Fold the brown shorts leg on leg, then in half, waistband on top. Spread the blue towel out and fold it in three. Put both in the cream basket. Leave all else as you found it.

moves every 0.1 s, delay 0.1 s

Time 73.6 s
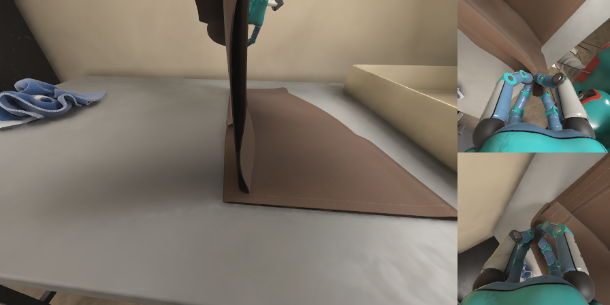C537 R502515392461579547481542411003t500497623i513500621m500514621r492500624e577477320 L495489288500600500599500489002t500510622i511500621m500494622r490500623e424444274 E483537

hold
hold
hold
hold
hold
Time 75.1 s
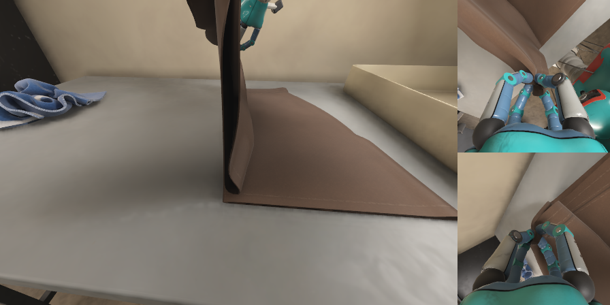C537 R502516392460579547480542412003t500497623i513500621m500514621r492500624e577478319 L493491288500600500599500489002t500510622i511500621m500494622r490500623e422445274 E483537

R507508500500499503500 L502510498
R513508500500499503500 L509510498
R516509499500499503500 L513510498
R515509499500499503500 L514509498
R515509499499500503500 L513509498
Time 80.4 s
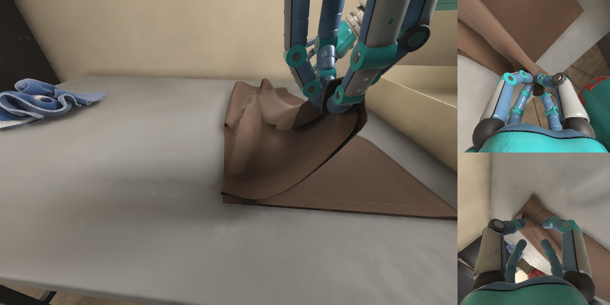C537 R553529383442577527482521404041t500473623i527500623m500527623r473500623e612488303 L519514286515599498598485490002t500510622i510500621m500494622r490500623e439461278 E483537

R515482487499501492500
R510488491499500495500
hold
hold
hold
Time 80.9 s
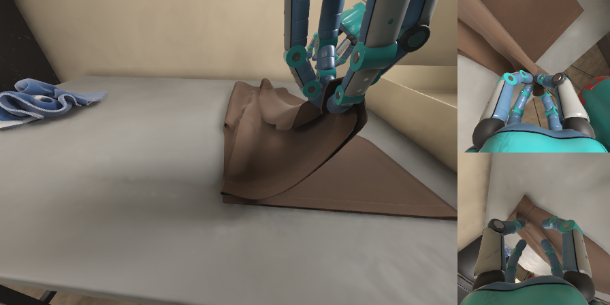C537 R559524379450582527483521404041t500473623i527500623m500527623r473500623e618481300 L519514286515599498598485490002t500510622i510500621m500494622r490500623e439461278 E483537

hold
hold
hold
R498495492499500498500
R496490483498500495500
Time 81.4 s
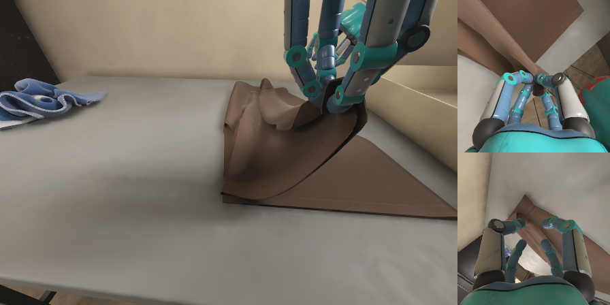C537 R558524379450583526483521404041t500473623i527500623m500527623r473500623e618481300 L519514286515599498598485490002t500510622i510500621m500494622r490500623e439461278 E483537

R495487477497500494500
R494486474496500493500
R493484472496500492500
R493483469496500492500
R493483467495500491500
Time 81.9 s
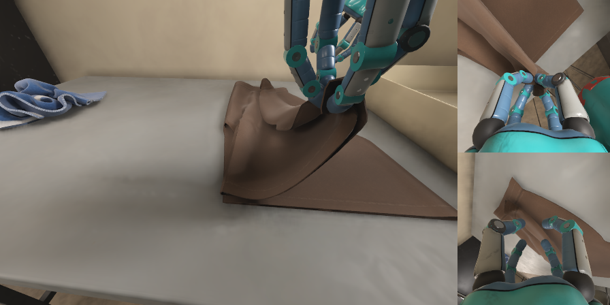C537 R555517365461590521486517402041t500473623i527500623m500527623r473500623e621474298 L519514286515599498598485490002t500510622i510500621m500494622r490500623e439461278 E483537

R492483466495500491500
R491481465495500491500
R491481464494499491500
R492482465494499490500
R492482466495500490500
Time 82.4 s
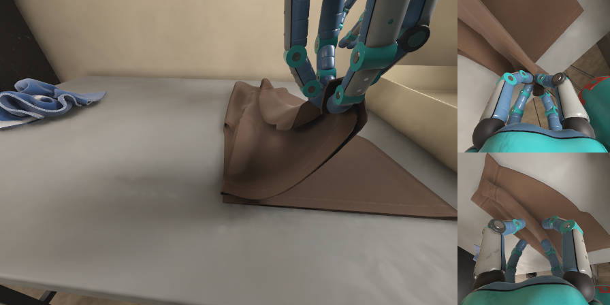C537 R551508346478597512488509401041t500473623i527500623m500527623r473500623e621467298 L519514286515599498598485490002t500510622i510500621m500494622r490500623e439461278 E483537

R492483467495500491500
R492483468495500492500
R493485470496500492500
R494486473496500493500
R495488477496500494500
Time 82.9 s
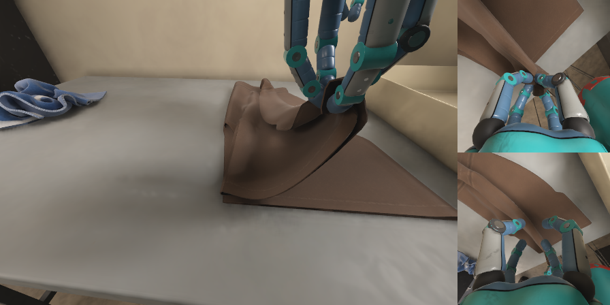C537 R547500329494600504489503401041t500473623i527500623m500527623r473500623e617462301 L519514286515599498598485490002t500510622i510500621m500494622r490500623e439461278 E483537

R495490481497499495500
R497494489
R499497496
hold
hold
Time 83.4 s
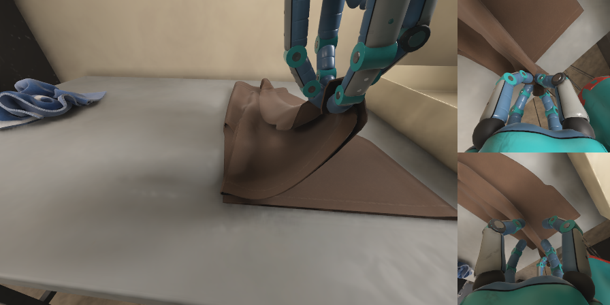C537 R546497323500600500490500401041t500473623i527500623m500527623r473500623e613460304 L519514286515599498598485490002t500510622i510500621m500494622r490500623e439461278 E483537

hold
hold
R501499499 B500500498
R502498499500501500500 B500500497
R503498499 B500500495
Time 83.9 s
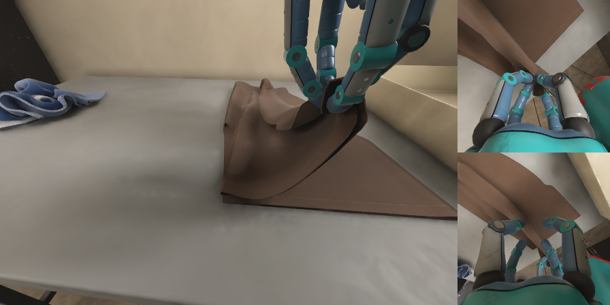C537 R546497323500600500489500401041t500473623i527500623m500527623r473500623e613460303 L519514286515599498598485490002t500510622i510500621m500494622r490500623e439461278 E483537

R503499498 L499498499 B500500494
R503499497 L499498499 B500499493
R503498498500501500500 L498499500500499500500 B500499492
R503498498 L498499500 B500499491
R503499498 L497499500500498500500 B500499490
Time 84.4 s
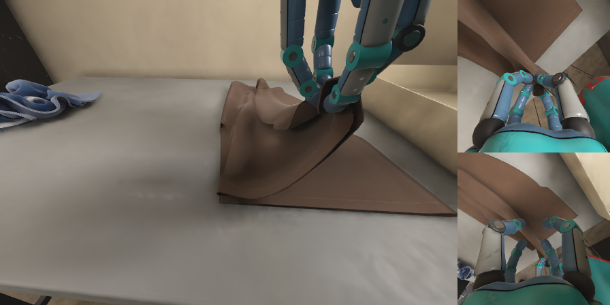C538 R547496322500600500488500401041t500473623i527500623m500527623r473500623e614459303 L519514286515599498598485490002t500510622i510500621m500494622r490500623e439461278 E483537

L497498500 B500498489
R502498499 L496498500500498500500 B499498488
R503498499500501500500 L496499500500498500500 B499497488
R503499498 L496499500500498500500 B500497487
R503499499 L495499501500498500500 B500496486
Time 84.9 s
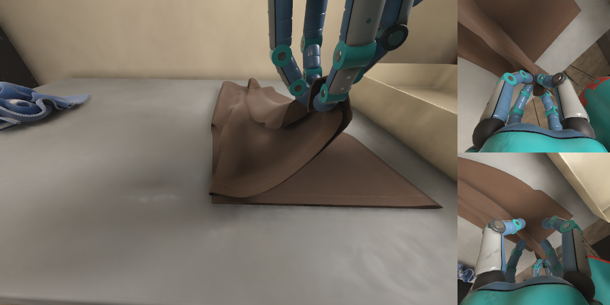C537 R549496322500600500487500401041t500473623i527500623m500527623r473500623e615459302 L516514286515599499599485494002t500510622i510500621m500494622r490500623e436461278 E483537

R503499500 L494499502500498500500 B499495485
R503498499 L494498500500497500500 B499495485
R503498498 L494498500500497500500 B498494484
R503499499 L493499501500497500500 B498493483
R503499498500501500500 L493499501500497501500 B498493481
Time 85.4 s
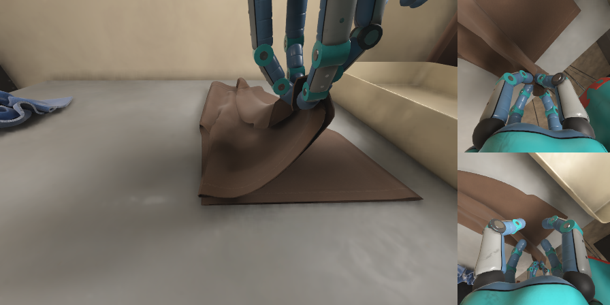C538 R550497322500600500487500401041t500473623i527500623m500527623r473500623e617459301 L513514287515599499599485499002t500510622i510500621m500494622r490500623e433460278 E483537

R504499499 L494498501500497501500 B498492482
R503499500 L492498501500496500500 B498491481
R503498499 L492499500500496500500 B498490480
R503498499 L492499500500497500500 B497489480
R503499499 L491498500500497500500 B497488479
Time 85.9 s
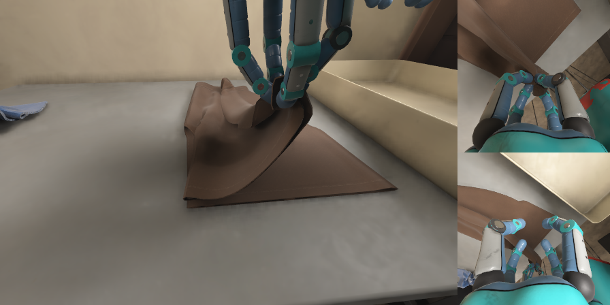C537 R552496322500600500486500401041t500473623i527500623m500527623r473500623e618459300 L509514288515599500599485506002t500510622i510500621m500494622r490500623e429460278 E483537

R504499498 L491498500500496500500 B497488477
R504499499 L492499500500496500500 B497486478
R503499500500501500500 L491499501500496500500 B497486477
R503498499 L490498500500496500500 B497485477
R503498499 L490498499500495500500 B497484477
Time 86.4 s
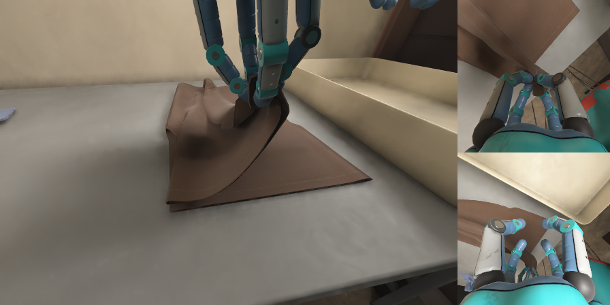C537 R553497322500600500485500401041t500473623i527500623m500527623r473500623e619458299 L504514289515599501598485513002t500510622i510500621m500494622r490500623e424460277 E483537

R503498499 L490499499500495500500 B497483476
R503499499 L490499499500496500500 B497482475
R503499499 L490498499500496500500 B497480475
R503498500 L490498498500495500500 B497479475
R503498500 L489499499500495501500 B498478475
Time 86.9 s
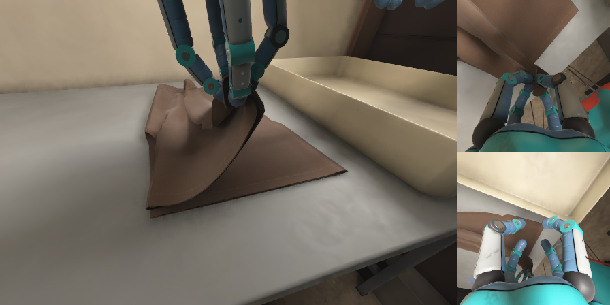C537 R555497322500600500485500401041t500473623i527500623m500527623r473500623e620458297 L498514289515599503596485522002t500510622i510500621m500494622r490500623e418460276 E483537

R504499499 L489499498500495501500 B498477474
R504499500 L490499498500495500500 B498476476
L489499497500495500500 B498475473
R503498498 L490498496500496500500 B499474473
R503499500 L489498498500496500500 B499473474
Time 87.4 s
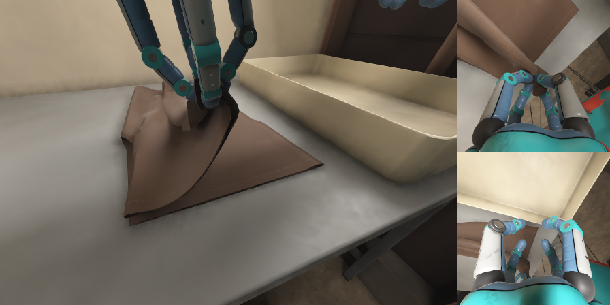C537 R556496322500600500485500401041t500473623i527500623m500527623r473500623e621458297 L492514288514599504594485531002t500510622i510500621m500494622r490500623e413459275 E483537

R502499501 L489499498500495500500 B499472476
R501499500 L489499496500495500500 B500471474
R504498498501501500500 L491498495500495500500 B501470472
R504499499 L491498497500496500500 B501469476
R500499501500500500500 L488499497500495500500 B501468477
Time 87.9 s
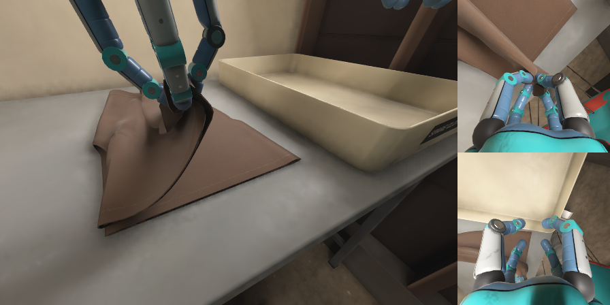C537 R558497323500600501484501401041t500473623i527500623m500527623r473500623e622457295 L486514287514599505591485539002t500510622i510500621m500494622r490500623e407459273 E483537

R501498500 L489498495500495500500 B502468473
R505498498 L492498495500496501500 B503467472
R504499499 L492499496500496501500 B503465475
R500499501 L490499496500496500500 B504465477
L490498495500495500500 B505464475
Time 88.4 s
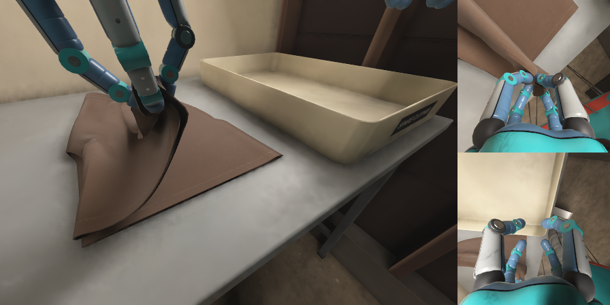C538 R559497323500600500485500401041t500473623i527500623m500527623r473500623e623457294 L480514285513599506587486547002t500510622i510500621m500494622r490500623e402458270 E483537

R501499501500499500500 L492498495500495500500 B505463481
R497500504500498500500 L489499496500495500500 B505462488
R496498502 L487499493500495500500 B504461483
R501497499 L492498493500496500500 B504461483
R503498499 L494498495500497500500 B504460479
